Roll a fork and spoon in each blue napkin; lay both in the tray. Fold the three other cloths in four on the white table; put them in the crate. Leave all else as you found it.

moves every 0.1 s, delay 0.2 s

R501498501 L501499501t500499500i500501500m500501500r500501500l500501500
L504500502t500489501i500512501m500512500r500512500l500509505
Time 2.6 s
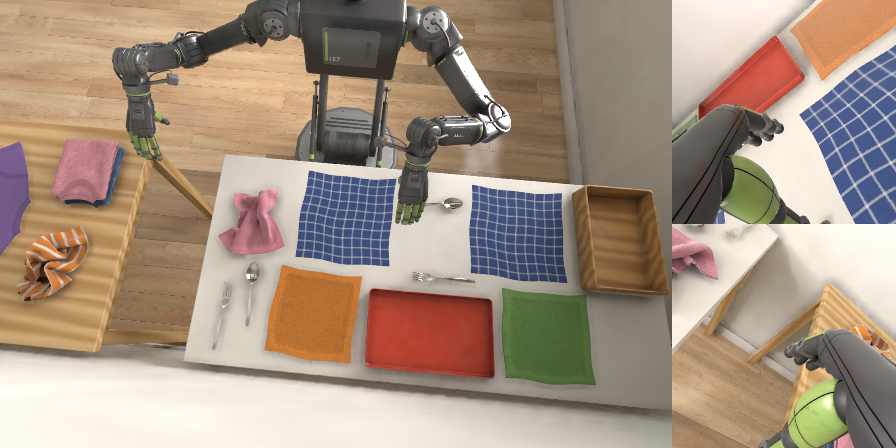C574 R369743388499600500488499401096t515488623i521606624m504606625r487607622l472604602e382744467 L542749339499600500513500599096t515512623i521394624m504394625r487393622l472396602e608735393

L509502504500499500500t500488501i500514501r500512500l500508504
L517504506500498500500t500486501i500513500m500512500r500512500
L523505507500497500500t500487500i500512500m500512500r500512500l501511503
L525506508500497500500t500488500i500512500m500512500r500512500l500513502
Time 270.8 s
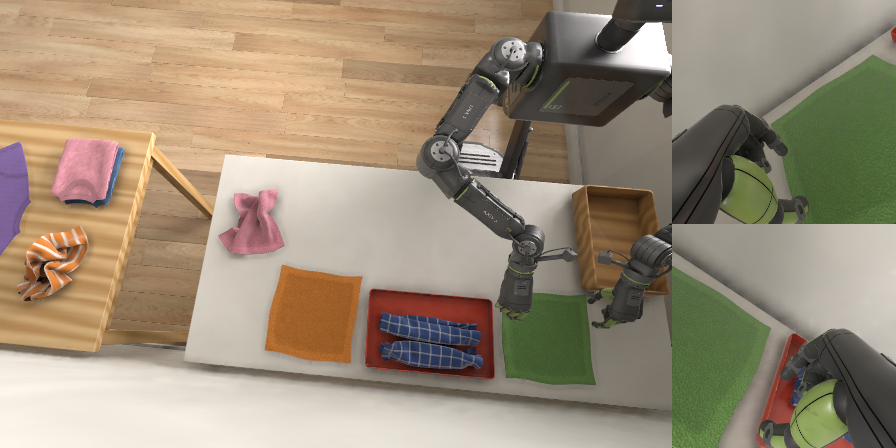C574 R613758266507599485489485402029t515516625i515577625m506544574r490540566l478539559e559709354 L668758261490599487512514598029t515484624i515423625m506456574r490459566l479461560e745711331

R506499507502485501500t500501500i500499500 L501500507501515498500t499500500i500501500
R506499507502483502500t500508499i501492499m500500499r500500499l500500499 L501500507501517499500t500493499i501508499m500500499l500500499
R506499507501482502500t500502500i500498500m500499500r499500500l501500500 L501500508501517499500t500497500i500502500m499500500l500501500
R505500507501483501500t501508498i501492498m500500499r500500499l500500499 L501499507501517498500t501492498i501509498m500500499r500500499l500500499
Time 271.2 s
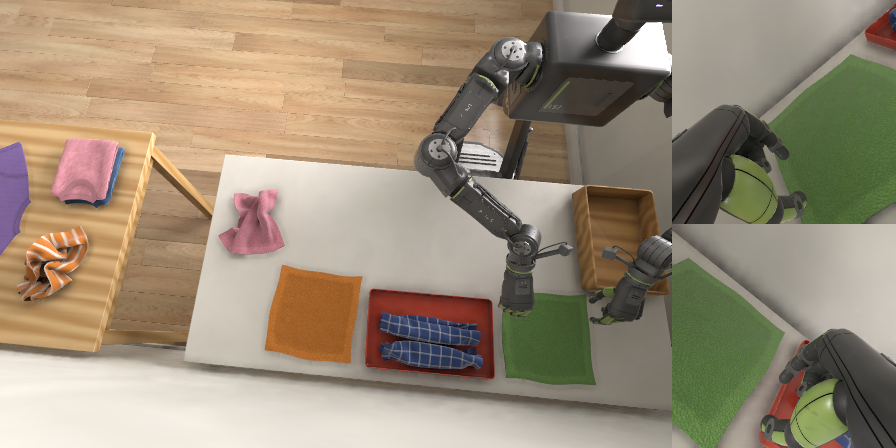C574 R615758268508599488508488401022t515521625i515572625m506544574r490540566l478539559e557708355 L669758263490599490531512594022t515479624i515428625m506456574r490459566l479461560e748711332

R505500507502483501500t500498500i500502500m500500501r500500501l500500501 L502500507501517498500t500501500i499498500m500500501r500500501l500500501
R506500507502483502500i499503501 L501501507502517498500r500500501
R507499507501482502500i499504501e502497498 L501501507502517498500
R507500506501482501500e503499498 L501500506501518498500
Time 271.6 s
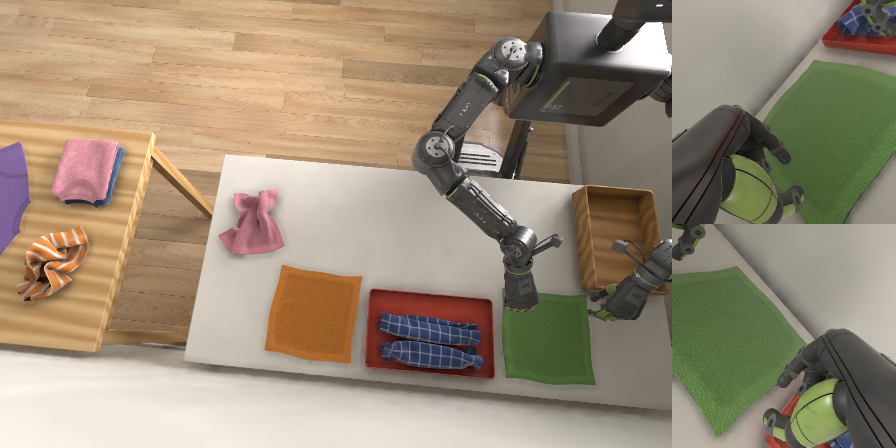C574 R617758271508599492530490405013t516527623i516566624m506543573r490540565l478539559e556708356 L670758265491599494552510585013t516473623i516434624m506457574r490459565l479461559e750710333

R506501506502483501500e505501496 L502500506501517498500
R506502506502483502500 L501501506501517498500
R505503506501482502500 L501503506501518498500
R506502505500482501500 L501501505500518498500e495501498
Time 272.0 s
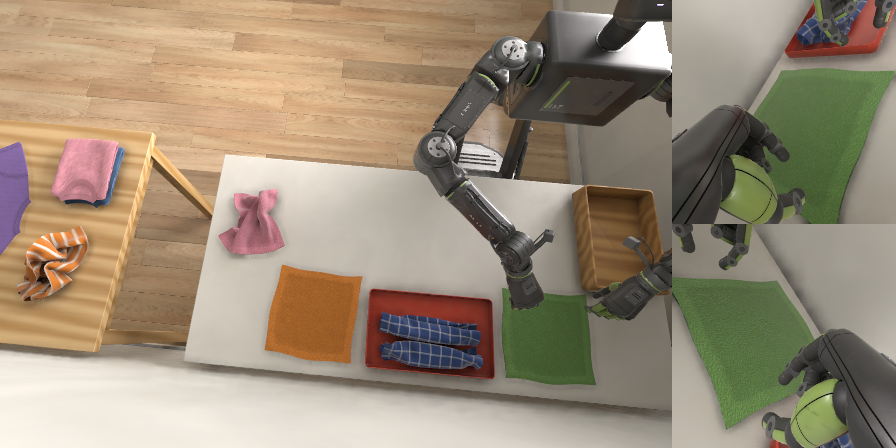C574 R621759273507600497557494418019t515523624i515570625m506543574r490540566l478539560e558708354 L670759268493600498574506567018t515476624i515430625m506457575r490459566l479461560e751711333

R506503505500483501500 L501504505500517498500
R506503504499483501500 L501503504499517499500
R505504504499482502500 L501504505499517499500
R506503504500482502500 L501504504499517499500
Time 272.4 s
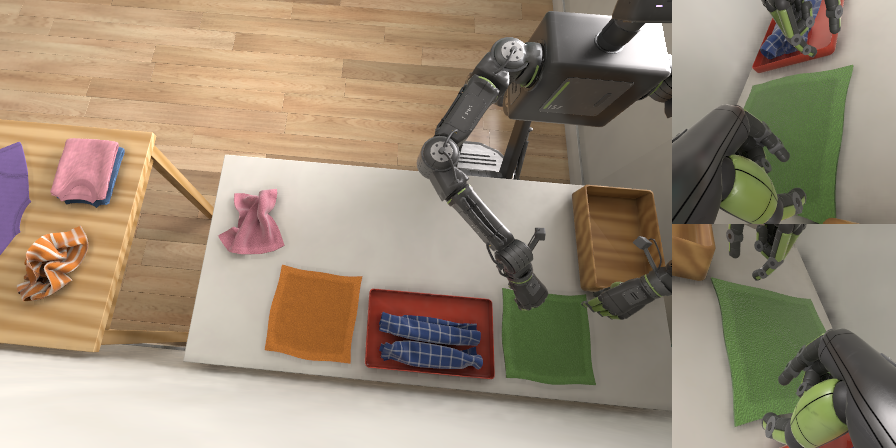C574 R623760275505600499574496433019t515523624i515570625m506543574r490540566l478539560e560710353 L671760270495600500587505548018t515476624i515430625m506457575r490459566l479461560e749711333

R505504504500483501500 L501504503500518498500
R505504503500483501500 L501505503500518498500
R504504502499483502500 L501504503500517499500
R504505503499482502500 L501505503500517499500
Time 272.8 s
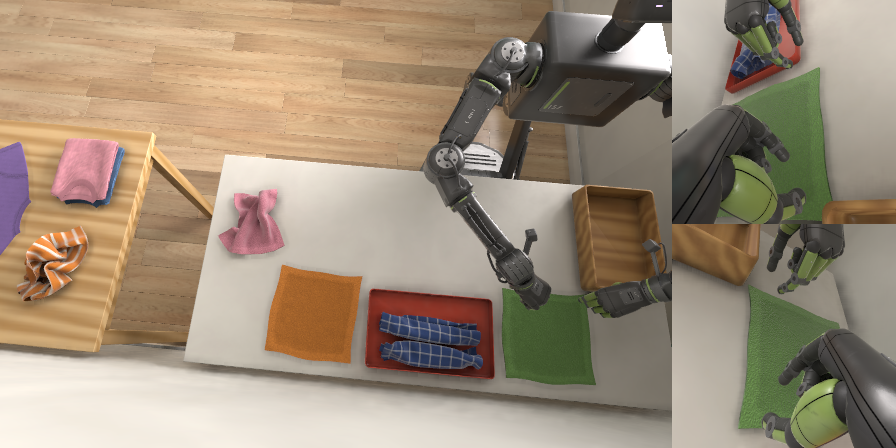C574 R625763276503600500589497454019t515523624i515570625m506543574r490540566l478539560e564713350 L671763271497600500597503524018t515476624i515430625m506457575r490459566l479461560e746714331

R504507503500483501500 L501507503499516499500
R504514503500488501500 L501515503499512499500
R503521503500492501500 L501521502500508499500
R501520502500495500500e511507497 L501519502500505499500
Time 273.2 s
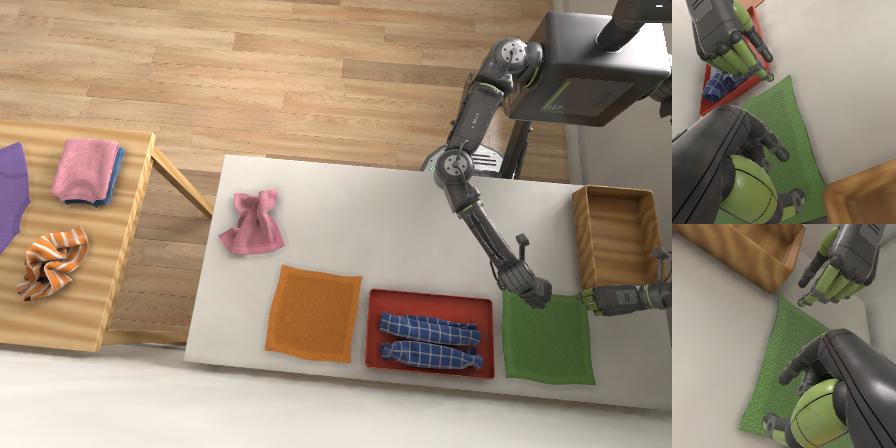C574 R627765277501600500598499479019t515523624i515570625m506543574r490540566l478539560e571716347 L672765272498600500600502499018t515476624i515430625m506457575r490459566l479461560e740716330

R501514501500497500500 L500514502500503500500
R500506501 L500507501500502500500
R500502502
hold
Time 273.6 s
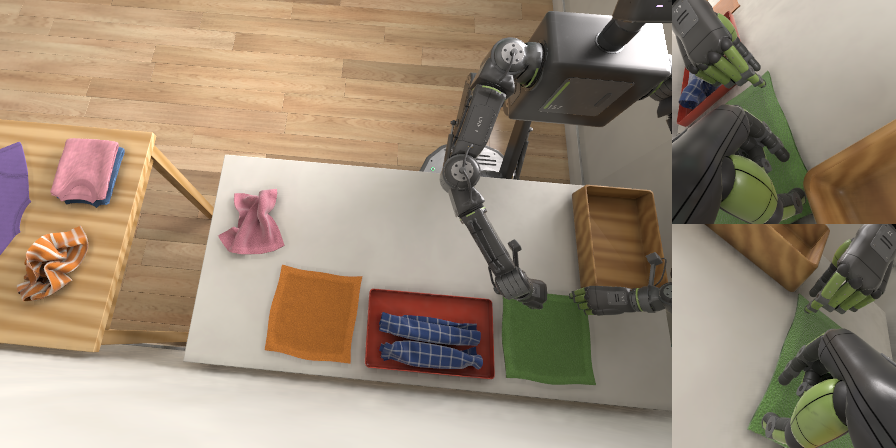C574 R628773277500600500599500487019t515523624i515570625m506543574r490540566l478539560e575719346 L672774272499600500600501490018t515476624i515430625m506457575r490459566l479461560e736720329

hold
R500499501 L500499501
R500505500499502499500 L501505500499498500500
R500510498499504499500 L501510499499497499500
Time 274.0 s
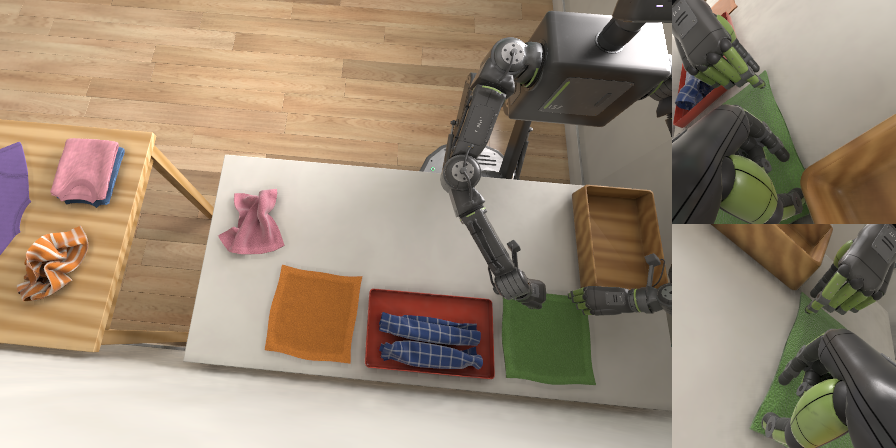C574 R628774277500600500599500488019t515523624i515570625m506543574r490540566l478539560e576719346 L672774272499600500599501489018t515476624i515430625m506457575r490459566l479461560e735720329

R499509499500504500500 L501509500
R500504500500502500500 L499504501
R500503501 L500503501
R500503501 L500503501
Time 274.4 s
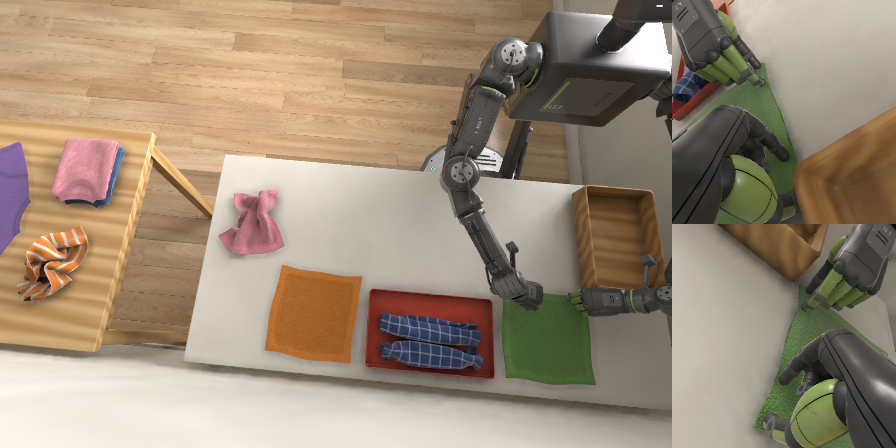C574 R627778276501600500599499483019t515523624i515570625m506543574r490540566l478539560e576721346 L672778271500600500600500492018t515476624i515430625m506457575r490459566l479461560e735722330

R500503501 L500504501i500499501
Lt500500501
R499503501 Li500498501
R499504501
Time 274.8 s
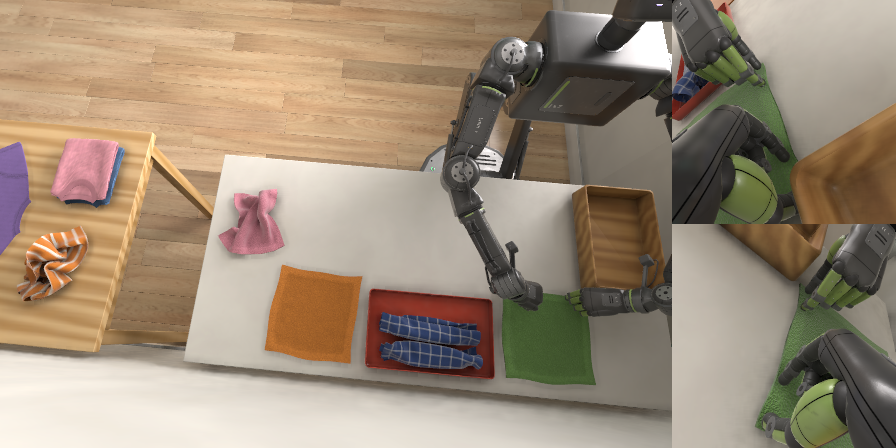C574 R628778276501600499599499483019t515523624i515570625m506543574r490540566l478539560e576721346 L672778271499600499600501492018t515477624i515431625m506457575r490459566l479461560e735722330

Rt500501500 Lt499500500
Rt500505500i500496500m500500499r500500499l501500499 Li499497500
Rt500509499i501492499m500500497r500500497l501500497
Rt500510498i501491498
Rt501507499i501493499m500500497r500500497l501500497 Lt499501500i499497500
Rt500502500i500496499m500500497r500500497l501500497
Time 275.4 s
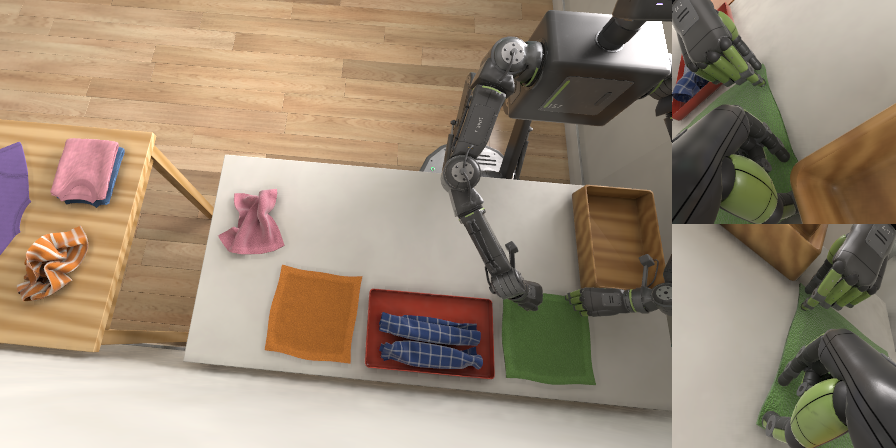C574 R628778276501600499599499483015t515526624i515568625m506543573r490540565l479539559e576721346 L672778271499600499600501492018t515476625i515431625m506457575r490459566l479461560e735722330

R499503502t500499501i500498500m500500497r500500497
Rt500501500i500496499m500500497r500501498l500501499 Lt500496500i500502501
R499503502t501511497i502486496 L499504502501501500500i500503501
R500504501t503522492i504476491m500501498r500501499l500501499 Lt500495500i500504500
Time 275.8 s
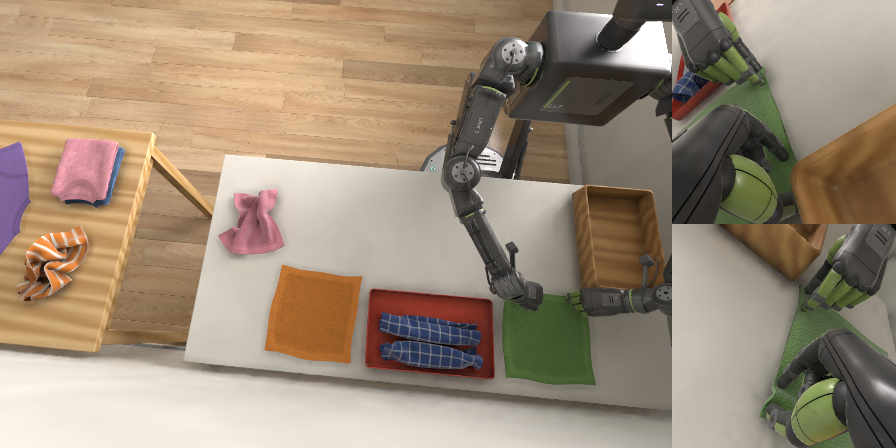C574 R628778276501600499599499483008t515532623i516565625m506544569r490540561l479539555e576722346 L672778271499600499600501492018t515476624i515430625m506457575r490459566l479461560e735722330

R501503501t503525489i505472488m500501498r500501498l500501498 L498504502t500495500i500506500
R502502501t502520491m500500497r500501497 L498504502t500495500i501506500
Rm500500497l500501498 L498504502t500495500i501506500
R501503501t503520491i504478490m500501498r499501498 L498504502t500495500i501507500
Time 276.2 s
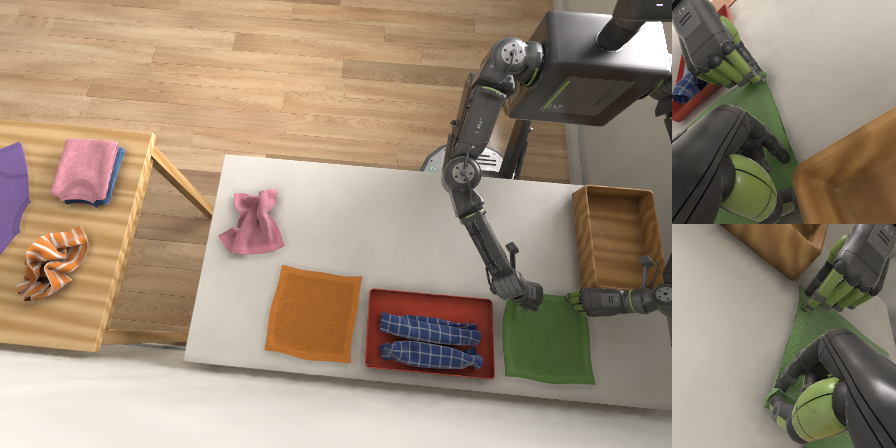C574 R629779276501600500599499483000t515541621i517556622m507544566r491541559l479541553e577722346 L671778271499600500600501491012t515472625i515434626m506457575r490459566l479461560e734723329

R502503501l500501499 L498504502t500495500i501507500
R503503501t503521490i504477489r499501498 L499504502t500495500i501507500
R503504501t503522490i504477489m500500499l500500499 L499504502t500494499i501508499
R503504501r500501499 L499504502t500494500i501508499
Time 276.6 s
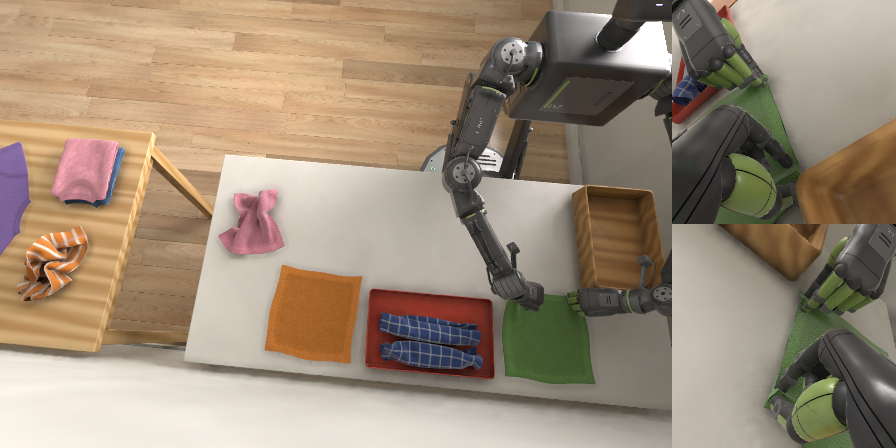C574 R629779276501600499599499483000t516540621i517556623m507545563r490542557l478542552e577722345 L670778271499600500600501491004t515467625i516440626m506457575r490459566l479461560e733723329

R503503501t503523490i504476489 L499504502t500495500i501508499
R503503501 L499504502t500495500i501507499
Rt503524489i505476488 Lt500498499i501507498
Rt503526488i505475487 Lt501489497i502510497m500500499r500500499l500500499
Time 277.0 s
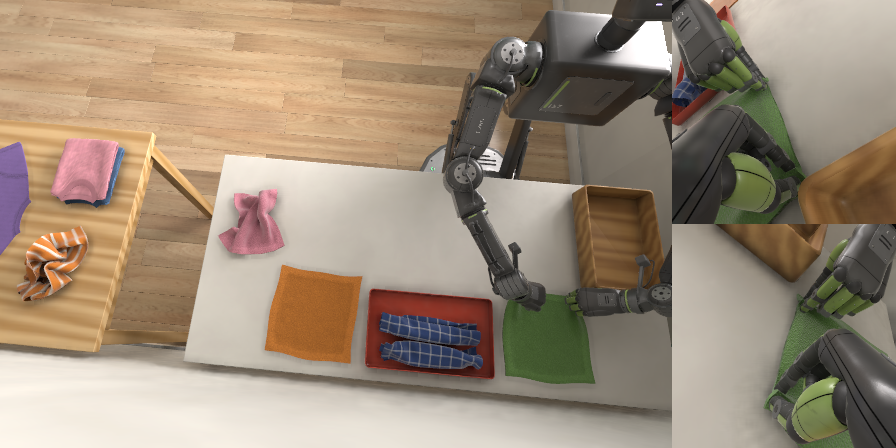C574 R630779276501600499599499483000t515540622i516555623m507545562r490543556l478542551e578722345 L669778271499600500600501491000t515464625i516445626m506457575r490459566l479461560e732723329

R501504502 Lt503476491i504521491m500500497r500500497l501500497
Lt504465484i506531483
Lt505463482i507534481m500500497r500500497l501499497
Lm500500497r500500497l501500497
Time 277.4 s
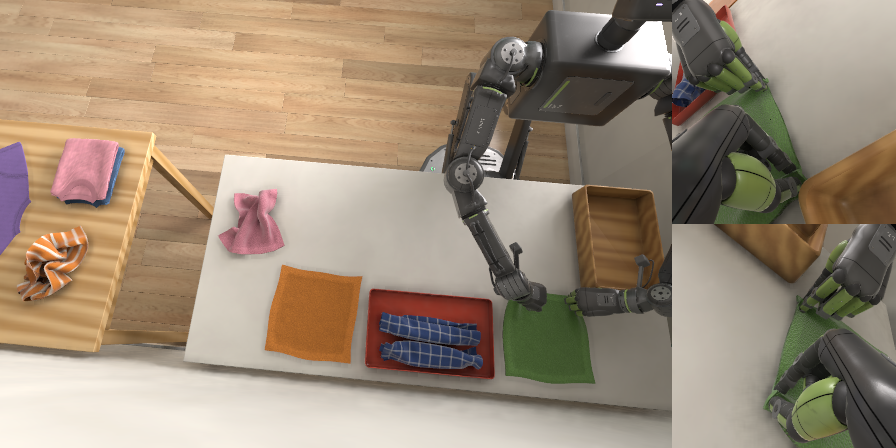C574 R630779275501600499599499483000t515540622i516555624m507545562r490543556l478542551e578722345 L669778271499600500600501491000t515464625i517448626m506456574r490459565l479461559e732723329

R501503502 Lm500500497r500500497
Lm500500497r500500497l500500498
Lm500500497r500500497l500500498
Lm500500497l500500498
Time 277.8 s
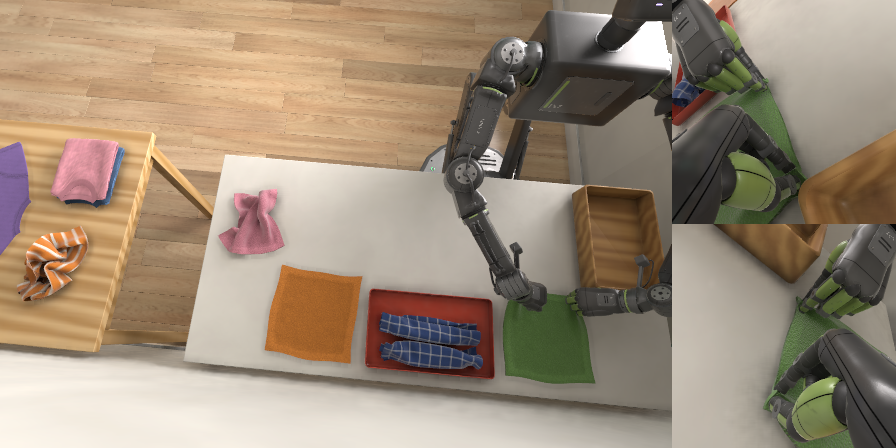C574 R631779275501600499599499483000t515540622i517555624m507545562r490543556l478542551e578722345 L669778271499600500600501491000t515462625i516447626m506456569r490460561l480461555e732723329

R500503502 Lm500500497r500499497l500499498
R499500502 L500500502m500500497
R497495503501499500500 L498495502501501500500l500499499
R495488504501497501500 L496489503500502500500m500499498r499499499l500499499
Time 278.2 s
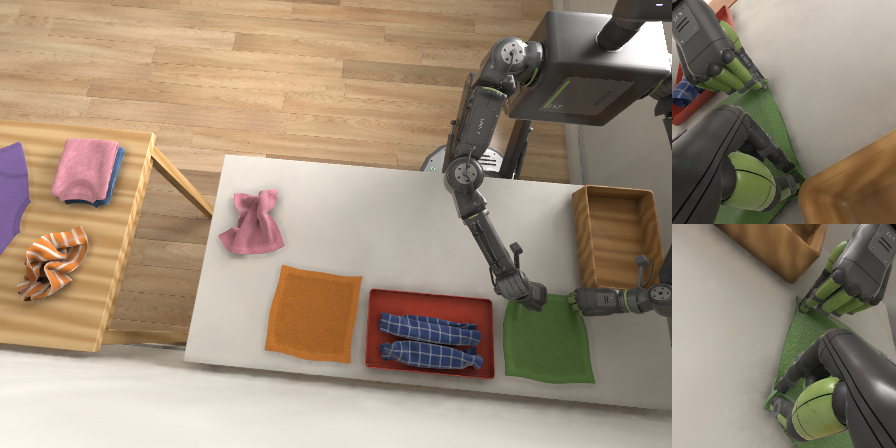C574 R631779276501600499599499483000t515540622i516555624m507545562r490543556l478542551e578722345 L669778271499600500600501491000t515462625i516447626m506456565r491459558l479460552e732723329

R493482505500497500500t503526488 L493482505500502500500
R493480508500497500500i505474486 L493480508500502500500m500499499r499499499l500499499
R492481510 L493481509t504465483r500498499
R492482511t503526487i505473486 L493483511
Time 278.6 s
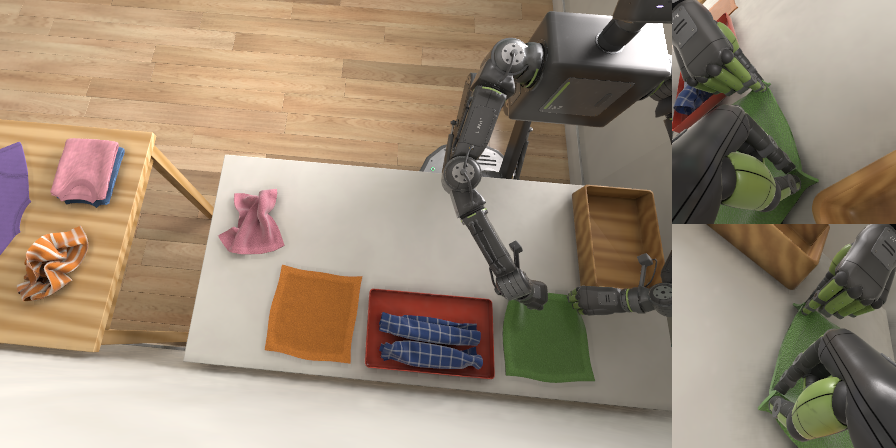C574 R628774277501600500599500486000t515540622i516555624m507545562r490543556l478542551e576720345 L667773272499600501599501489000t515462625i516447626m506455563r490458556l478459551e732721329

R492484511 L492484512
R493485513 L492485514
R493486515t503527487 L493486515
R494487517 L495488517
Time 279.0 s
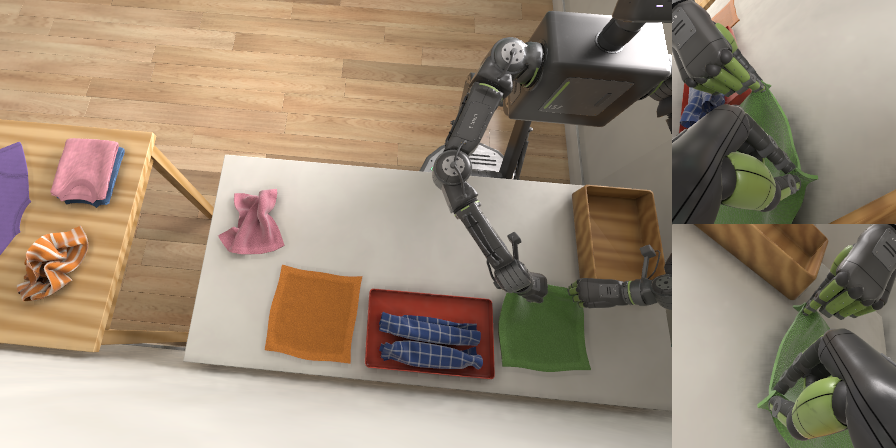C574 R625766282500600500599500487000t516540623i517555624m507545562r490543556l478542551e568717349 L663766278499600501599501488000t515462625i516447626m506455563r490457556l478458551e735718329

R496489518e485493508 L496490518e510495502
R498491519i505472486 L498492519
R499493520i505472485 L499493520
R499494521501499500500 L500494520
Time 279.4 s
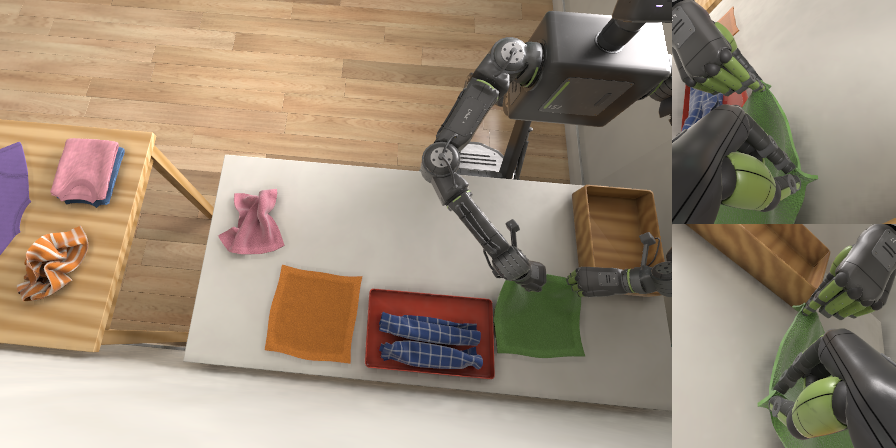C574 R623762289500600500599500487000t515540623i517555624m507545562r490543556l478542551e560714353 L661762285499600501599501488000t515462625i516447626m506455563r490457556l478458551e741716330

R500494521t503528486i505472485 L500495520
R500495520 L500495521
R500495520 L501495521
R501495521 L501495520
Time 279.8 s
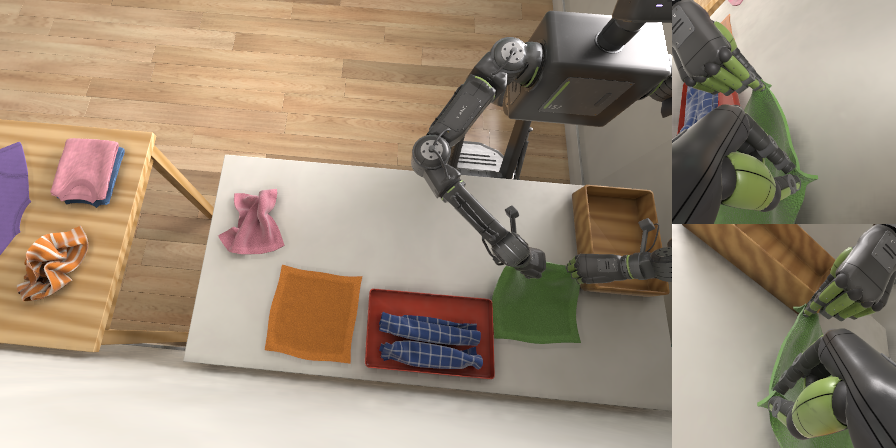C574 R623760297500600501599500488000t516540623i517555625m507545562r490543556l478542551e556714356 L662760292499600501599501488000t515462625i516447626m506455563r490457556l478458551e745716331

R502495521 L501496520
R502496521 L501496521
R501496521 L503496521e511496505
R502496521e491495508 L503496521
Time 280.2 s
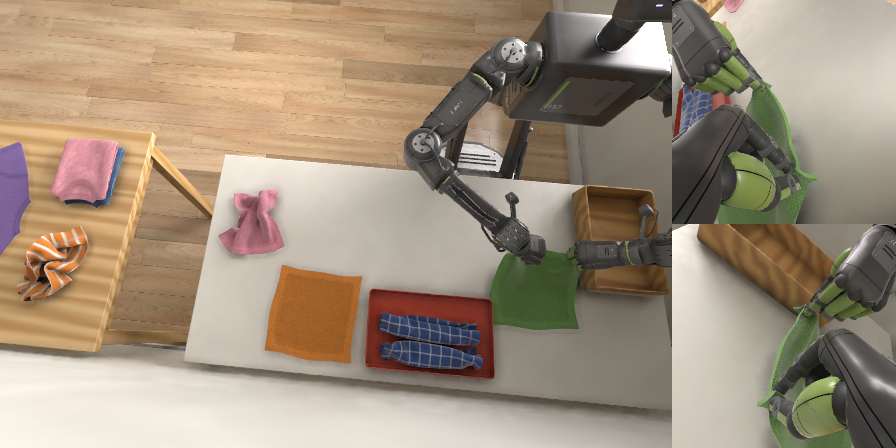C574 R624758305500600501599500488000t516540623i517555625m507545562r490543556l478542551e551713361 L662758301499600501599501488000t515462625i516447626m506455563r490457556l478458551e750716334

R503496520 L502496520
R503496521 L502497520
R503497521 L502497521
R502497521 L503497521
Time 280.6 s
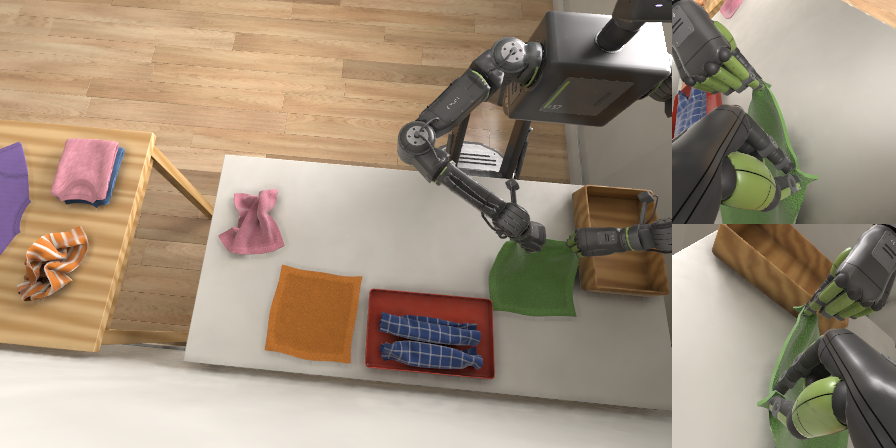C574 R625757314500600501599500488000t516540623i517555625m507545562r490543556l478542551e547712365 L663757310500600501599501488000t515462625i516447626m506455563r490457556l478458551e754715336

R502497521 L503496520
R502496521 L502496520
R503496520 L502497520
R502497516 L502497516
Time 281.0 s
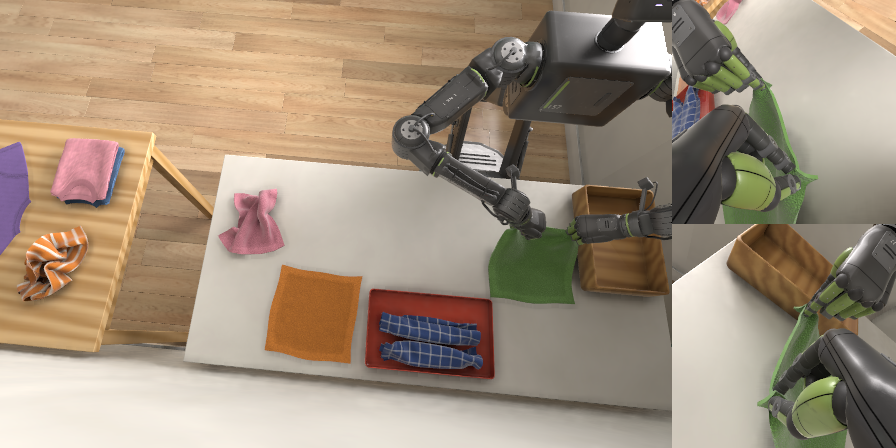C574 R626756323500600501599500488000t516540623i517555625m507545562r490543556l478542551e544712369 L665756318500600501599501488000t515462625i516447626m506455563r490457556l478458551e758714338

R502498512 L502498512
hold
R500499502 L500499503
hold
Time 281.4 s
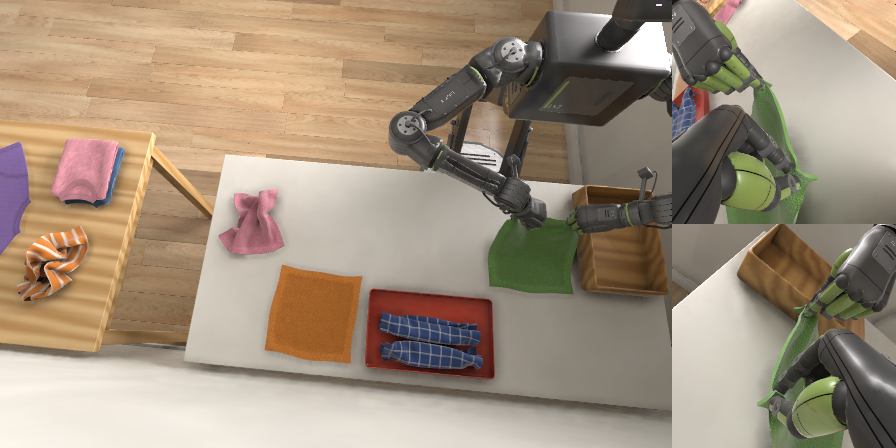C574 R627755329500600501599500488000t516540623i517555625m507545562r490543556l478542551e542711371 L666756324500600501599500488000t515462625i516447626m506455563r490457556l478458551e761714340

R500499501
hold
R500499500 L500499500
R499498497 L500498496
R499496492 L500496492
R498495487501500500500 L500495487501500500500
